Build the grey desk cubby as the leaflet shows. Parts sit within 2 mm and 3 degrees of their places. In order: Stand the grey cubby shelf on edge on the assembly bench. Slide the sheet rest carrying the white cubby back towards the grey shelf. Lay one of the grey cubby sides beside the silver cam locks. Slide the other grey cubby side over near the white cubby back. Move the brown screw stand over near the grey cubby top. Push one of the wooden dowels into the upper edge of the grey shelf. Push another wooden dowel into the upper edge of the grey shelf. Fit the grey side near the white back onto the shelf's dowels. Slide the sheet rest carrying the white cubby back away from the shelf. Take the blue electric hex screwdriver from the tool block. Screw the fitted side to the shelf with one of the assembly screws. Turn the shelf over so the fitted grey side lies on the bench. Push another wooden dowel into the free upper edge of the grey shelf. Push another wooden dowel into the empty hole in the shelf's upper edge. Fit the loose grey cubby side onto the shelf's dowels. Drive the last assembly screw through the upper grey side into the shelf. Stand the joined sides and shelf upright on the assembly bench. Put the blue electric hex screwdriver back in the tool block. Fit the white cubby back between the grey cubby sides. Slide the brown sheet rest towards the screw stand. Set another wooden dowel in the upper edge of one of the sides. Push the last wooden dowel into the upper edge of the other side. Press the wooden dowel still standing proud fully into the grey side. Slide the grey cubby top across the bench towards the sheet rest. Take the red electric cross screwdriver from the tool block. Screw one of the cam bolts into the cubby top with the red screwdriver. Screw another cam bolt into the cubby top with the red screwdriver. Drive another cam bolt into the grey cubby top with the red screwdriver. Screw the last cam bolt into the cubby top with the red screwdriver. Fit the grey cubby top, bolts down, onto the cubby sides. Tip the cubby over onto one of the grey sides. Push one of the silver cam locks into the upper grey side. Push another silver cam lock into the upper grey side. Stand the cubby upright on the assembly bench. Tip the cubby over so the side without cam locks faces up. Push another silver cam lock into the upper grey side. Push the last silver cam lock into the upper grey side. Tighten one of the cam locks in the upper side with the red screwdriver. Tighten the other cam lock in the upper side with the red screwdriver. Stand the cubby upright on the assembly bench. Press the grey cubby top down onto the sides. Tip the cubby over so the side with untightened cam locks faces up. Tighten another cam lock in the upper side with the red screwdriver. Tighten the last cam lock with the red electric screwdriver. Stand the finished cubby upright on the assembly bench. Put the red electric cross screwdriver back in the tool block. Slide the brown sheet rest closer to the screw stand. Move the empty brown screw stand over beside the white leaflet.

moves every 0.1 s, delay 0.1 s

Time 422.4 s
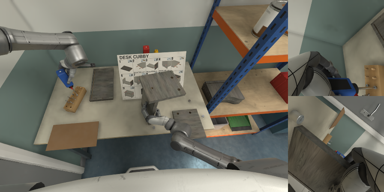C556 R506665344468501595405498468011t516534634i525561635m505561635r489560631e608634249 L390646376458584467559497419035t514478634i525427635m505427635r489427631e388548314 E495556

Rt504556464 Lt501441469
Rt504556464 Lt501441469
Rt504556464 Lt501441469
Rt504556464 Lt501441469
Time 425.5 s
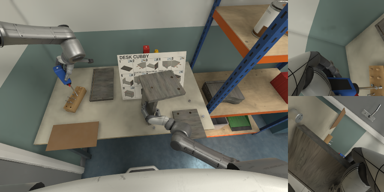C556 R506665343468501595405500468011t516534634i525561636m505561635r489559631e608634247 L390639375458584466559498420035t514478634i527427635m508427635r489426631e386543312 E495556

R501497499501500498500t503556465 Lt500441469
R501497499501500498500t503556465 Lt500441469i493531487
R500497499501500498500t503556465 Lt501440469i492529488
R500497499501500498500t503556465 Lt501439468i490526489m498519492
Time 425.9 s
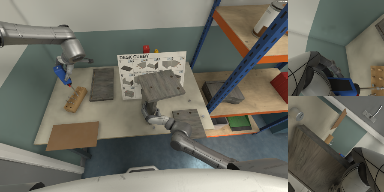C556 R506664344468501595405503468011t516534634i525561635m505561635r489560631e607635246 L390639375458584467559498420034t514480634i535431634m508427635r489426631e386543312 E495556

R500497499501500498500t502556465 Lt501439468i488523490
R500497499502500498500t502556465 Lt501440469i492528488
R500497500502500497500t502556465 Lt501440469i492529487
R500496500t502556465 Lt501440470i493530487m499521492
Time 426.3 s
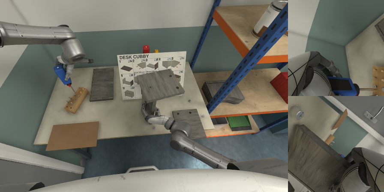C556 R506664344468500595405505468011t516534634i525561635m505561635r489560631e606635245 L390639375458584466559497420035t514478634i527428635m507426635r488426631e386543312 E495556

R500495499501500498500t502556465 Lt501441469i497533485
R501497498501500498500t502556465 Lt501440469i502534484
Rt502556465 Lt501440469i500533485
Rt502556465 Lt501440469i497532486
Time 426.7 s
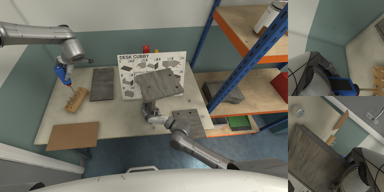C556 R506664344468501595406508468011t516534634i525561635m505561635r489560631e606636244 L390639375458584466559497420035t514479634i524428635m507427635r489426631e386543312 E495556

Rt502556465 Lt501440469i497531487
Rt502556465 Lt501440469i496530487
Rt502556465 Lt501440469r500512496
Rt502556465 Lt501440469i500533485m499520491
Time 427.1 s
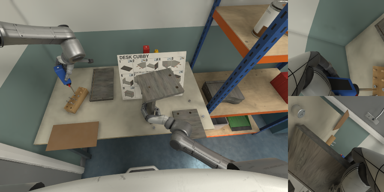C556 R506664344468501595406508468011t516534634i525561635m505561635r489560631e606636244 L390639375458584466559497420035t514479634i519428635m506427635r488427631e386543312 E495556

R501497499t502556465 Lt501440469i503535484
Rt502556465 Lt501440469i502534485r500510497
Rt502556465m501484492 Lt500440469i498531486
Rt502556465 Lt500440469i497530487
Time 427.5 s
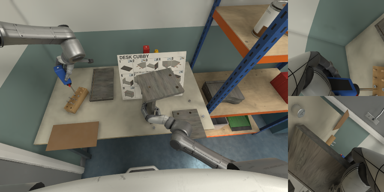C556 R506663344468501595406508468011t516534634i525561635m505561635r489560631e606636244 L390639375458584466559497420035t514479634i524428635m507427635r489426631e386543312 E495556

Rt502556465m500486493 Lt500440469i498531486
R500499498t502555465m497488494 Lt500440469i500533485
R500501498502500500500t502556465r500491496 Lt500440469
R500503498t502555465 Lt500440469i498532486
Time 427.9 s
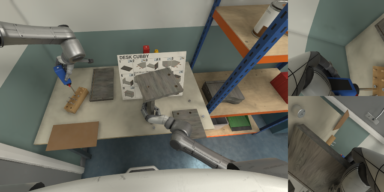C556 R506664344468501595406508468011t516534634i525561635m508561635r489560632e606636244 L390639375458584466559497420035t514479634i523428635m507427635r489426631e386543312 E495556

R501503499502500499500t502555465m499486493 Lt500440469i498531487
R501502499t502555465 Lt500440469i497530487
R501500499t502555465 Lt500440469
R500500499t502555465m498487494 Lt500440469i503535484
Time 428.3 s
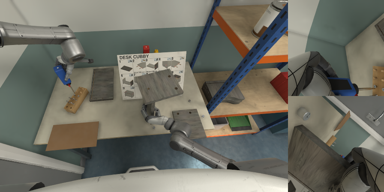C556 R506665344468499595406508468011t516534634i525561635m508561635r489560631e606635245 L390639375458584466559497420035t514479634i516428635m505427635r488428631e386543312 E495556

Rt502555465 Lt500440469i505536484
Rt502556465 Lt500440469i503535484
Rt502556465m498487493 Lt500440469i499532486
R501500498t502556465 Lt500440469
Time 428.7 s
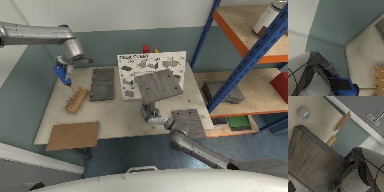C556 R506666344468499595406509468011t516534634i525561635m508561636r489560631e606635246 L390639375458584466559497420035t514479634i524428635m507427635r489426631e386544313 E495556

Rt502556465 L501492499t500440469i497529488
Rt502556465 L501481500500501499500t500440469i494526489
Rt502556465 L502469499t500440469i492524490
Rt502556465 L505462498500502500500t501439469i490523491
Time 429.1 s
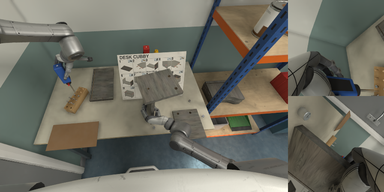C556 R506666344468499595406509468011t516534634i525561635m508561635r489560631e606635245 L390635375458585467559497419035t514479634i530429635m508426635r488426631e386542312 E495556

Rt502556465m498486493 L514462494500506500500t501440469i493528488
Rt502556465 L526466491499511499500t501440469i494529488
R501500499t503556465 L535471488498514499500t501441469i496531486m499521491
Rt503556465 L538472487497515500500t501441469i498532486
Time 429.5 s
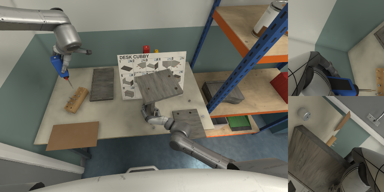C556 R506666344468499595406509468011t516534634i525561635m507561635r489560631e606635246 L397621373456585471549496413035t514478634i523428635m507426635r487427631e383532309 E495556

Rt503556465 L538473487497515500500t500441469
Rt503556465 L538473487498515499500t500440469i495530487
Rt503556465 L538473487498515498500t500440469
Rt503556465 L537473486497515499500t500440469i494529488
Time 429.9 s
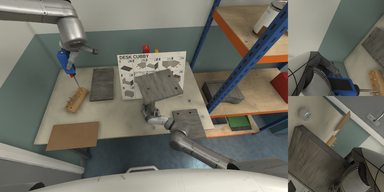C556 R506666344468499595406509468011t516534634i525561635m507561635r489560631e606635246 L412611369451585479529493405035t514479634i532430635m508426635r488427631e384524308 E495556

Rt503556465 L537473486497515499500t501439469i488522491
Rt503556465 L538472487498515499500t501439469i489523491
Rt503556465 L538473487498515499500t501440469i492527488
Rt503556465 L537474486498515499500t501440469i494530487
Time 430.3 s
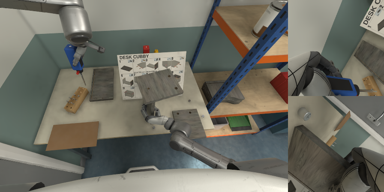C556 R506666344468499595406509468011t516534634i525561635m507561635r489560631e606635246 L427600365448585488507490401035t514479634i528428635m508426635r487427631e386517307 E495556

Rt503556465 L537474487498513499500t501440469r502511496
Rt503556465 L538475487499511499500t501440469
Rt503556465 L539477488500508499500t501440469
Rt503556465 L540478488501506499500t501440469i496531486r502510497
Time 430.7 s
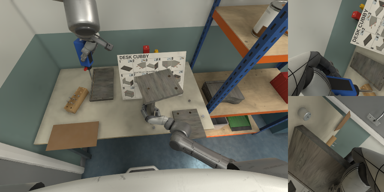C556 R506666344468499595406509468011t516534634i525561635m507561635r489560631e606635246 L443590360448585496489489401035t514479634i526428635m507426635r487427631e391510308 E495556

Rt503556465 L541479488501505499500t501440469
Rt503556465 L541479488501504499500t501440469
Rt503556465 L540479488501504499500t501440469i499533485
Rt503556465 L540479488501505499500t501440469
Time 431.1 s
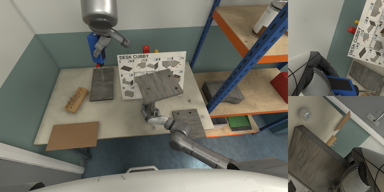C556 R506666344468499595406508468011t516534634i525561635m507561635r489560631e606635246 L460582356449586501482490402035t514479634i521428635m507427635r487428631e400505312 E495556

Rt503556465 L540479488501505499500t501440469i499532486
Rt503556465 L540480488502505499500t501440469i496529487
Rt503556465 L540479488502504499500t501440469i496530487
Rt503556465 L539479488501504499500t501440469i498532486
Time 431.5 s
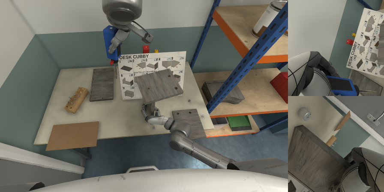C556 R506666344468499595406508468011t516534634i525561635m507561635r489560631e605635246 L476574352450586506475493403035t514479634i522428635m507426635r488427631e412501315 E495556

Rt503556465 L540480488501505499500t501440469
Rt503556465 L541484488502505499500t501440469i496530487
Rt503556465 L543491487502505500500t501440469i493527488
Rt503556465 L547501486502506501500t501439469
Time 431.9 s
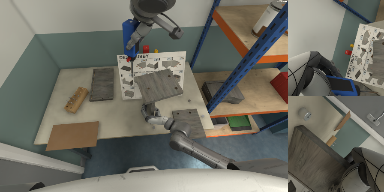C556 R506666344468499595406508468011t516534634i525561635m507561635r489560631e605635246 L493568348451587511469495405035t514479634i529430635m509426635r489427631e425496316 E495556

Rt503556465 L548508487502506501500t501440469i495529487
Rt503556465 L544510488502505501500t501440469i500532485
Rt503556465 L535508490502505501500t501440469i502533485
Rt503556465 L525506491502504500500t501440469
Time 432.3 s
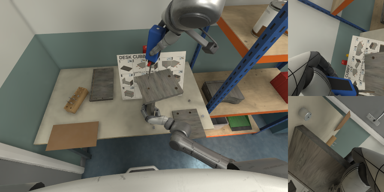C556 R505666344468499595406508468011t516534634i525561635m507561635r489560631e605635246 L512571344450585517462496408035t514479634i521428635m507427635r488428631e444497319 E495556

Rt503556465 L514503494t501440469i499531486
Rt503556465m499485492 L505501496t501440469i498530487
Rt503556465i493465478 Lt501440469
Rt503556465 Lt501440469
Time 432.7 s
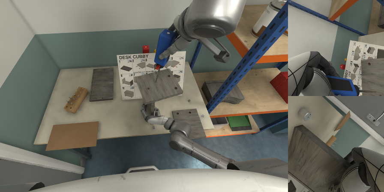C556 R505666344468499595406508468011t516534634i525561635m508561635r489560631e605635246 L518573342451585520460498409035t514479634i521428635m507427635r488427631e452498319 E495556

Rt503556465m498486493 L499498499t501440469i502533485
Rt503556465 Lt501440469
Rt503556465 Lt501440469i501533486
Rt503556465 L498499499t501440469i497530487
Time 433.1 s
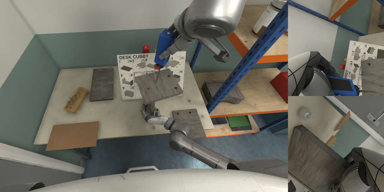C556 R505666344468499595406508468011t516534634i525561635m508561635r489560631e605635246 L518573343451585520460498409035t514479634i525429635m508427635r489427631e452498319 E495556

Rt503556465 Lt501440469i497529488
Rt503556465 Lt501440469i495527489
Rt503556465 Lt501439469i490522491
Rt503556465 L499498498t501439469i491523491
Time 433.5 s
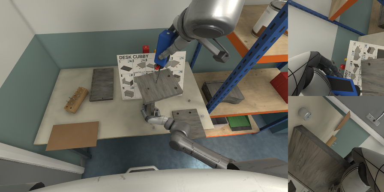C556 R505666344468499595406508468011t516534634i525561635m508561635r489560631e605635246 L518573343451585520460498409035t514479634i529430635m508427635r489427631e451498319 E495556

Rt503556465i493465479 L497498498t501440469i495528488
Rt503556465 L489499500501501498500t501440469
Rt503556465 L479501502502501495500t501440469i493527489
Rt503556465 L474501503503501494500t502439469i490524490
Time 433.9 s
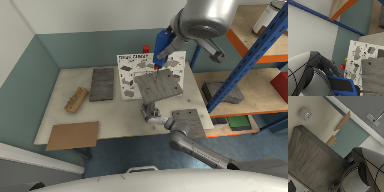C556 R505666344468499595406508468011t516534634i525561635m508561635r489560631e605635246 L515573343453586521459499409035t514480634i532431635m509427635r489427631e449498319 E495556

Rt503556465 L474501503503501494500t502439469
Rt504556465 L479500503502501495500t502440469i493528488
Rt504556465 L485500502501501496500t502440469i495529487
Rt504556465 L492500500t502440469i497531486
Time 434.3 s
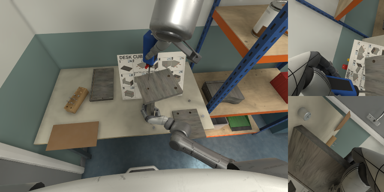C556 R506666344468499595406509468011t516534634i525561635m508561635r489560631e606635246 L507574345460588524458506410035t514479634i522428635m507427635r488428631e437498319 E495556

Rt504556465 Lt502440469i501533485
Rt504556465 Lt502440469
Rt504556465 L500500498t502439469i496528488
Rt504556465 L499501498501500500500t502439469i494527489
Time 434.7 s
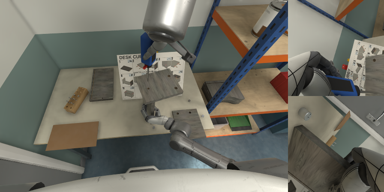C556 R505666344468499595406508468011t516534634i525561635m508561635r489560631e605635246 L506575345461589525457506410035t514480634i527430635m508427635r489427631e434499319 E495556

Rt504556465m497485492 L498502499t502439469
Rt504556465 L499503499t502439469i499531486
Rt504556465 L499504498t502440469
Rt504556465 L499504498t501440469
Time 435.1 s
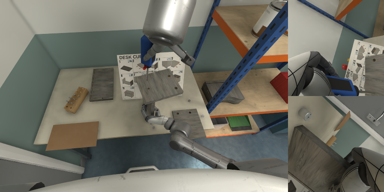C556 R506666344468499595406509468011t516534634i525561635m505561635r489560631e605635246 L506576345461589525457507410035t514479634i523429635m507427635r488428631e434499320 E495556

Rt504556465m501484492 L499504498t501439469i498530487
Rt504556465 L499504498t501439469
Rt504556465 L499503498t501439469
Rt504556465m500485492 L499501498t501439469i496528488
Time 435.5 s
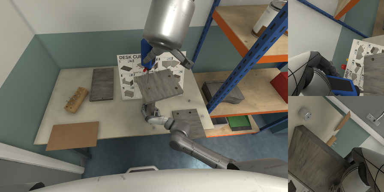C556 R505666344468499595406508468011t516534634i525561635m506561635r489560631e605635246 L506579345461589525457507410035t514479634i526430635m508427635r489427631e435501320 E495556

Rt504556465 Lt502439469
Rt504556465 Lt502439469i494526489m497521491
Rt504556465m497486493 Lt502439469i489521491
Rt504556465 Lt502439469i489522491
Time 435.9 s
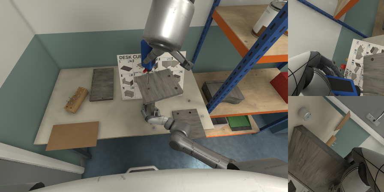C556 R505666344468499595406508468011t516533634i525561635m509561635r489560631e605635246 L506579345461589525457507410035t514480634i532431635m508427635r489427631e435501321 E495556

Rt504556465 L498497499t502439469i491526489
Rt504556465m499485492 L493489499501498500500t502440469i494529488
Rt504556465 L487482499502496500500t502440469
Rt504556465 L475490499503493501500t502440469
